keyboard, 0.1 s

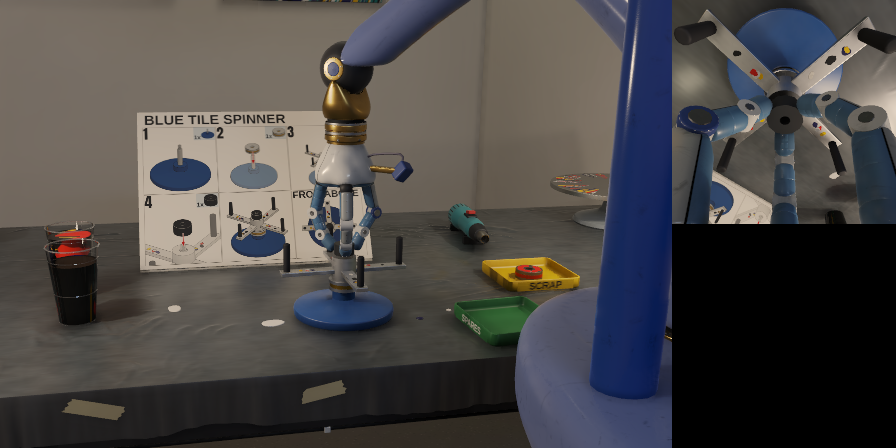R 15 286 1025, 0 100 1, -85 0 -53, 25, tips 0 -20 146, 19 10 146, -17 10 146. Base. Camera 395, 0 24 97, 100 -1 0

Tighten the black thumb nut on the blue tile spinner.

> e12 x15
